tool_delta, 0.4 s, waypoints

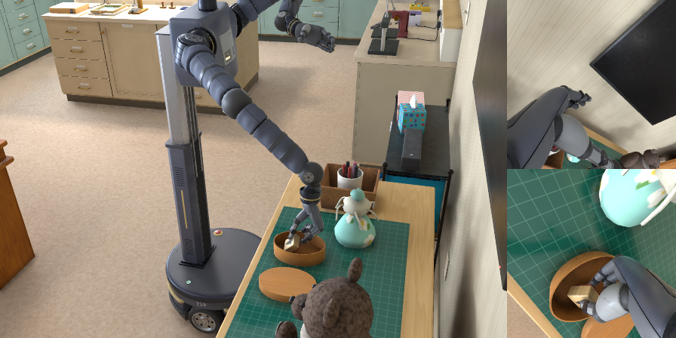R 92 1001 1279, -64 73 -24, 75 66 -1, 11, tips 15 30 124, 15 65 126, 7 45 63, -10 42 56, -22 41 51. L 197 521 1767, -1 13 -99, -99 -10 0, 96, tips 15 12 123, 21 -106 124, 4 -106 125, -13 -107 122, -28 -104 102. Camera 1909, -2 50 86, 100 4 0

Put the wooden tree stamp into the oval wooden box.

R502506506500500500489t501512497i502489497m500500500r500500500l500500500 L500500500
